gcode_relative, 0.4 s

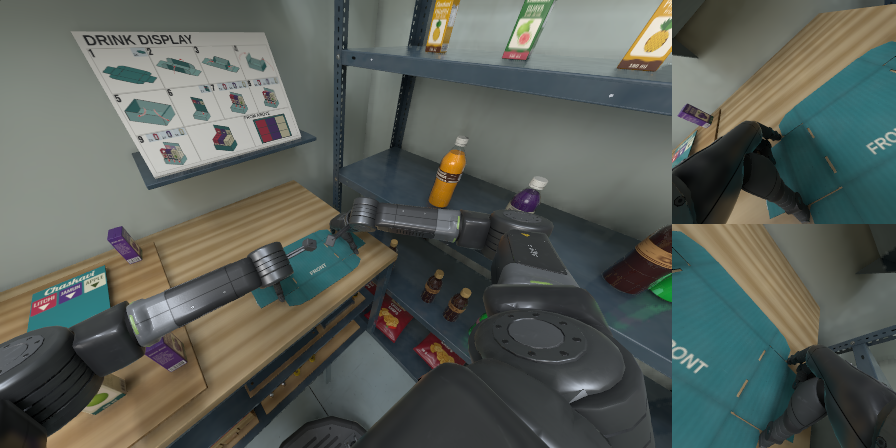R 497 -373 11, 2 -23 -97, 100 8 0, 72, tips 14 -13 123, 15 106 124, 6 43 75, -10 40 66, -21 39 60. L 474 -107 11, 0 0 -100, -100 -9 0, 71, tips 16 12 123, 15 -106 124, 6 -43 75, -10 -40 66, -21 -39 60. Base. Head -34 40. Camera 77 -50 548, 62 -43 -66, -56 -83 2

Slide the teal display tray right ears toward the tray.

T1 G91 G1 X-8.2 Y55.8 Z-0.2 A0.0 B0.0 C0.0 S71.6
T2 G91 G1 X-7.2 Y55.9 Z0.3 A-0.1 B-0.2 C0.0 S73.9
T2 M100 (thumb) -2.6 3.1 -1.9
T2 M100 (index) -0.9 0.6 -0.4
